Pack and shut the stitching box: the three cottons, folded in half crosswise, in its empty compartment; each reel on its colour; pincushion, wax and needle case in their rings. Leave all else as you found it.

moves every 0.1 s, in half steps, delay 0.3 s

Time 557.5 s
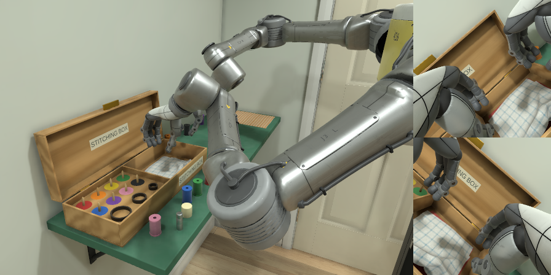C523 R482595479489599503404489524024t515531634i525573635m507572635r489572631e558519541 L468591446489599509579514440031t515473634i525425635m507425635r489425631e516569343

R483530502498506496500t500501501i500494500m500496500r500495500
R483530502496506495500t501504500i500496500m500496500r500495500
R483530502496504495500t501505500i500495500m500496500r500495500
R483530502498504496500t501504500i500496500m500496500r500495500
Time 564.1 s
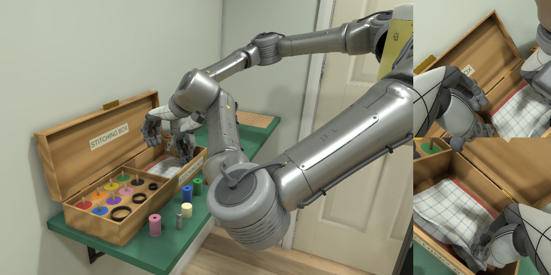C523 R485617474518598492407520532000t518549634i526556636m507553635r489551632e554531533 L468591446489599509579514440031t515473634i525425635m507425635r489425631e516569343

R515448524504502511500t500502499i498496498m500501500r500504500
R521462539504502508500t499493500i499505500m500506500r500508500
R528474549504502505500t499496501i499500500m500503501r500504500
R533482553504504505500t499494501i500503500m500505501r500505500
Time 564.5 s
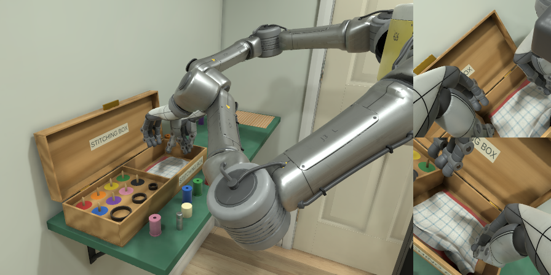C523 R485605476510599495406511533000t518548634i526556636m506554634r489553631e556524538 L468591446489599509579514440031t515473634i525425635m507425635r489425631e516569343

R533484553504504505500i500501499r500502500
R533484553504504505500t499495500i500505499m500505500r500505500
R533484553504502505500t500499500i500501500m500501500r500501500
R533484555504504505500t500497499i500503500m500503500r500503500
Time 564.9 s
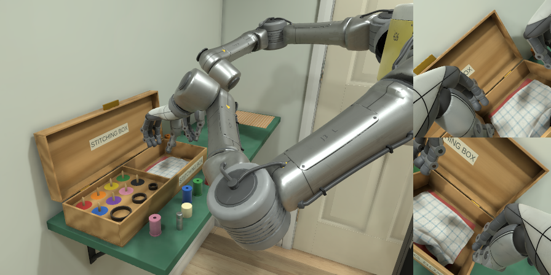C523 R490600487504600497407505535000t517542635i525559636m507559635r489559631e564519547 L468591446489599509579514440031t515473634i525425635m507425635r489425631e516569343

R532488560503504502500t500499500m500501500r500501500
R536494565502506501500t499495500i500505500m500505500r500505500
R538500569500508500500t500498500i500502500m500502500r500502500
R540504573500508500500t499496500i500504500m500504500r500504500
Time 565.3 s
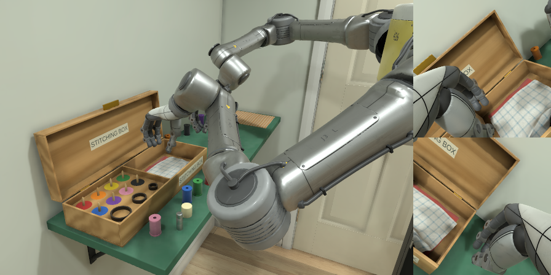C523 R497597499500600500407500538007t517539634i525562635m507562635r489563631e573516555 L468591446489599509579514440031t515473634i525425635m507425635r489425631e516569343

R540506576500508500500t500499500i500501500m500501500r500501500
R539506578500508500500t499496500i500504500m500504500r500504500
R539504575501508498500t500498500i500501500m500501500r500501500
R539504575501508498500t499496500i500504500m500504500r500504500
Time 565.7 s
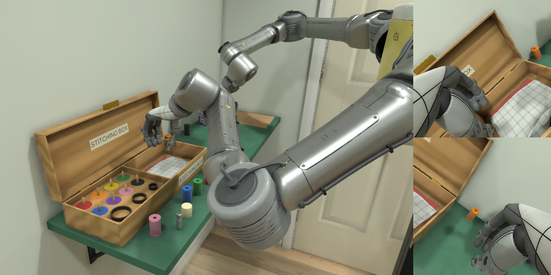C523 R505597514500600500409500542015t516535634i525566635m507566635r489567631e586514563 L468591446489599509579514440031t515473634i525425635m507425635r489425631e516569343

R541506574500508500500t500499500i500501500m500501500r500501500
R540506576500508500500t499496500i500504500m500504500r500504500
R539504575500508500500t500499500i500501500m500501500r500501500
R539504575502508501500t499496500i500504500m500504500r500504500
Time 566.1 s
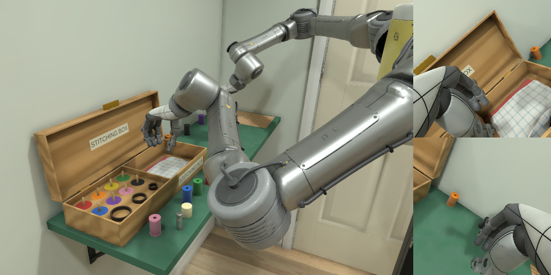C523 R513599531500600500412500548022t515532634i525570635m507570635r489570631e600511569 L468591446489599509579514440031t515473634i525425635m507425635r489425631e516569343

R540504573502508501500t500499500i500501500m500501500r500501500
R540504573500508500500t499496500i500504500m500504500r500504500
R539504575500508500500t500499500i500501500m500501500r500501500
R539506575500508500500t499496500i500504500m500504500r500504500
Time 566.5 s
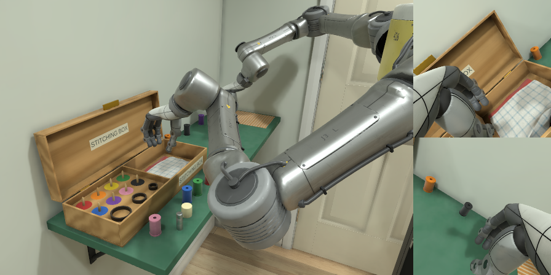C523 R521600547499600500415499553028t515529634i525573635m507573635r489573631e612509572 L468591446489599509579514440031t515473634i525425635m507425635r489425631e516569343

R539506575500508500500t500499500i500501500m500501500r500501500
R538510572500508500500t499496500i500504500m500504500r500504500
R537518571t499494500i500506500m500506500r500506500
R535528570t499491500i500509500m500509500r500509500e517498501
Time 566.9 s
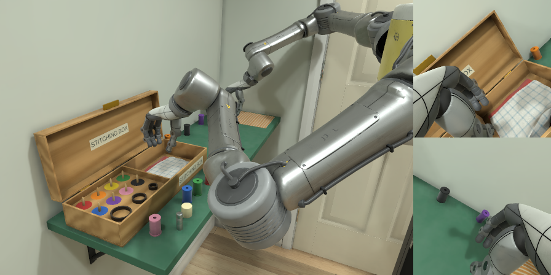C523 R529602563500600500418500558034t514526634i525576635m507576635r489577631e623506573 L468591446489599509579514440031t515473634i525425635m507425635r489425631e516569343

R533532565502502501500t498489499i500510500m500510500r500510500
R527528553t499491499i500508500m500508500r500508500
R524524544r500505500
R517516531
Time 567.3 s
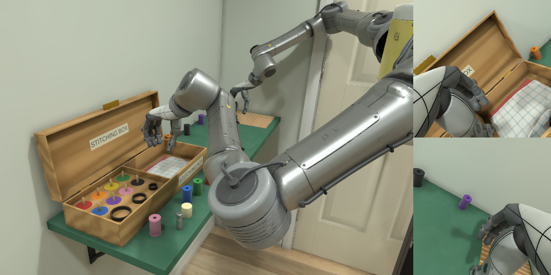C523 R537607579500600500420500560050t513518634i525584635m507584635r489585632e628506574 L469591446489599509579514440031t515473634i525425635m507425635r489425631e516569343

R511508518
R505502506
hold
hold
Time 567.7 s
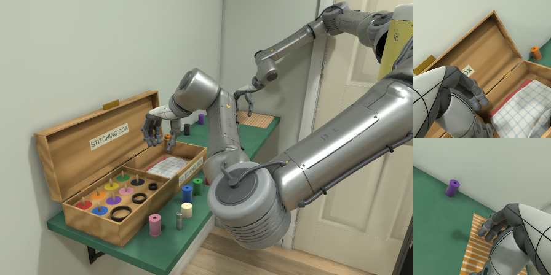C523 R541612588499600500420499560063t512511633i525590635m507590635r489591632e630507574 L468591446489599509579514440031t515473634i525425635m507425635r489425631e516569343

hold
hold
hold
R501498496
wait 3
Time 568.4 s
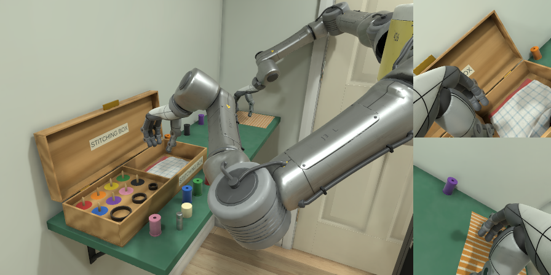C523 R541613588499600500420499560063t512511633i525590635m507590635r489591632e630507574 L468591446489599509579514440031t515473634i525425635m507425635r489425631e516569343

R501500498
R503506502
R505512506
R507516508
R506522509499500502500
R506524509
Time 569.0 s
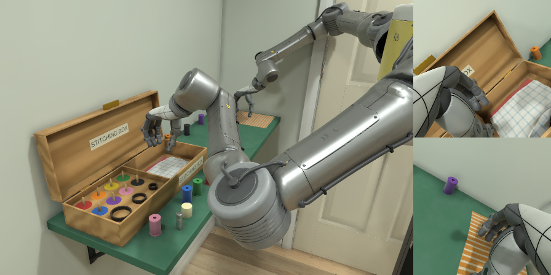C523 R541614589499600500420499561063t512511633i525590635m507590635r489591632e629508574 L468591446489599509579514440031t515473634i525425635m507425635r489425631e516569343

R504522505
R503518500
R500512497
R500506497
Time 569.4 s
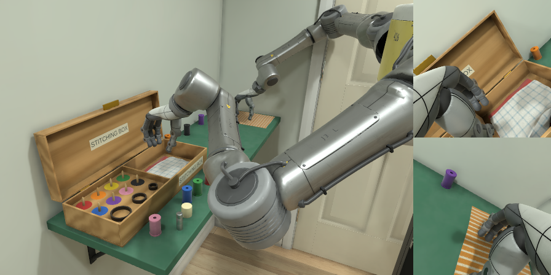C523 R542619591499600500420499560063t512511633i525590635m507590635r489591632e628511574 L468591446489599509579514440031t515473634i525425635m507425635r489425631e516569343

R502502497
Rm500501500
hold
hold
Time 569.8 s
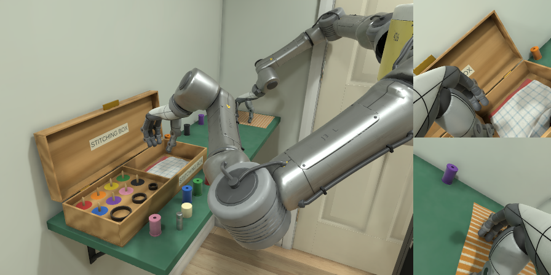C523 R542621592499600500420499561063t512511633i525590635m507590635r489591632e627512574 L468591446489599509579514440031t515473634i525425635m507425635r489425631e516569343

R500502493t500500501
R500502487
R499502479
R496502469t500498500
R492502461
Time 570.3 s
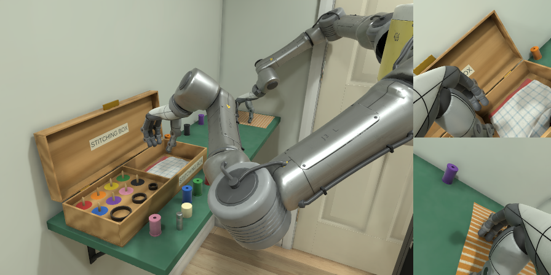C523 R542621591499600500420499560062t512512634i525590635m507591635r489591632e627512574 L469591446489599509579514440031t515473634i525425635m507425635r489425631e516569344

R491504456
R491502453t500497500
R488502450
R485502453
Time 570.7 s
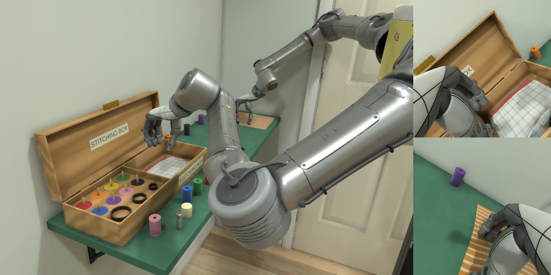C523 R541621585499600500420499560062t512512634i525590635m506591635r489591632e627513574 L468591446489599509579514440031t515473634i525425635m507425635r489425631e516569344

R482502454
R482502454m500500501
R481502453t500498500
R481502453
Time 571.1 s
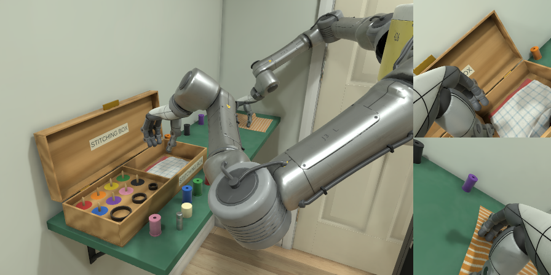C523 R538622576499600500420499560063t512511634i525590635m506591635r489591632e625515574 L468591446489599509579514440031t515473634i525425635m507425635r489425631e516569344

R481502453
R481502455
R481502455m501501500
R481502453t500500501
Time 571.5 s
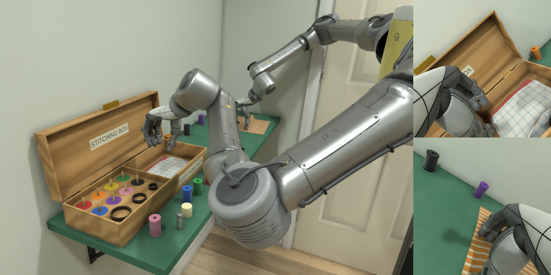C523 R534621567499600500421499561065t512509634i525590635m506591635r489591632e621518574 L468591446489599509579514440031t515473634i525425635m507425635r489425631e516569344

R481502453m502501500
R481500453t500501500
R481502455t500500499i499499500r500499500
R481502455t500507499i499495500m499497500r500496500
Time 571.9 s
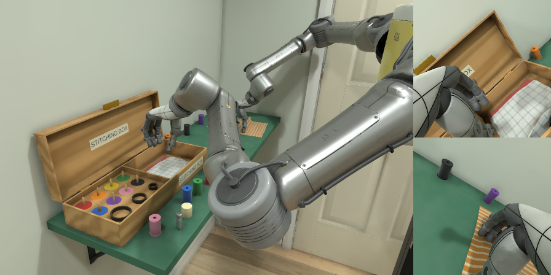C523 R530621559499600500420499560065t512509635i525590635m507591635r489591632e616520573 L468591446489599509579514440031t515473634i525425635m507425635r489425631e516569344

R482502454t501514499i499491500m499494500r500493500
R482502454t501513499i500492499r500493500
R481502455t500508500i500494500m501494500r500493500
R481502455t500503500i500496500m501494500r500493500
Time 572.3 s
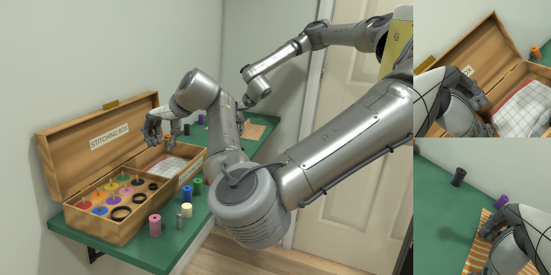C523 R526621550499600500420499561056t513515634i524585635m506589635r489587632e611523572 L468591446489599509579514440031t515473634i525425635m507425635r489425631e516569344

R482502454t499500500r500494500
R482502454t499499500m500496500r500495500
R482502454r500496500
R482502454
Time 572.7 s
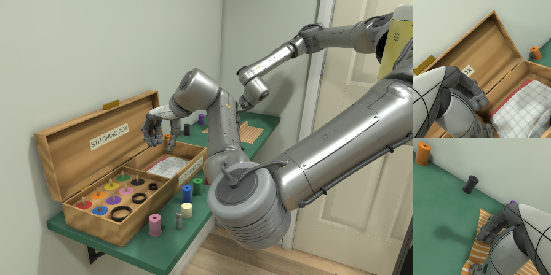C523 R522622542499600500420499561041t514523633i524579635m506582635r489578632e605526570 L468591446489599509579514440031t515473634i525425635m507425635r489425631e516569344

R481502455i501499500m500499500
R481502455r500499500
R480502454t499498500
R481502455m500499500
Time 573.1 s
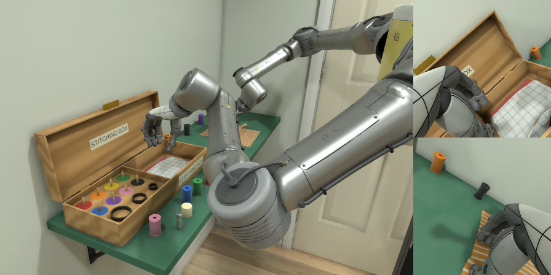C523 R518622534499600500420499561040t514522633i524578635m506580635r489574632e599530568 L468591446489599509579514440031t515473634i525425635m507425635r489425631e516569344

R481502455t500499501
R482502454t500499501
R482502454
R483502457r500499500
